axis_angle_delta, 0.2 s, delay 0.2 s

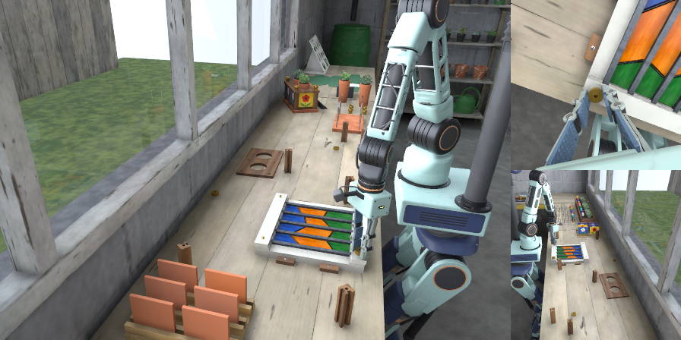R 194 257 64, 1 0 -100, 62 -78 0, 26. Base. Camera 242 1169 708, 24 -87 -43, -96 -27 1

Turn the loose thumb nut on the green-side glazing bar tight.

position: -0.2 0.2 0.0; rotation: 0.01 0.00 -1.00 44.5; gripper: 1.8
base: 0.0 0.0 0.0
